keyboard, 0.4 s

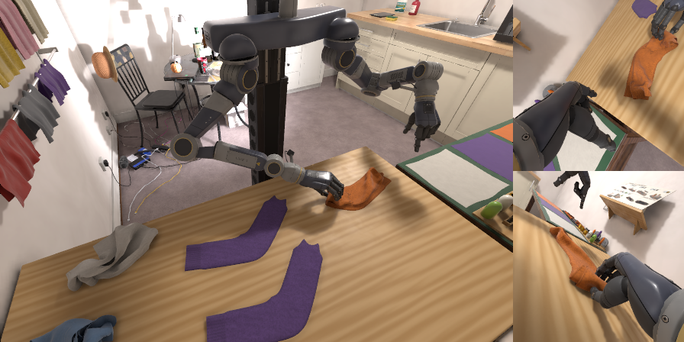R 251 644 581, 53 84 -13, 82 -55 -19, 20, tips 16 33 122, 21 66 124, 4 69 125, -13 67 121, -28 69 109. L 560 525 733, 0 100 0, 9 0 100, 70, tips 15 12 123, 15 -103 125, 6 -43 74, -10 -40 66, -22 -39 60. Base. Camera 1449, -2 67 74, 100 3 0

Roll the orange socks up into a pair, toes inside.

R> d2 f1 s1 x11 thumb 0 5 -1 index 0 -6 -1 middle 0 -5 0 ring 0 -6 0 little 0 -5 0 L> x1
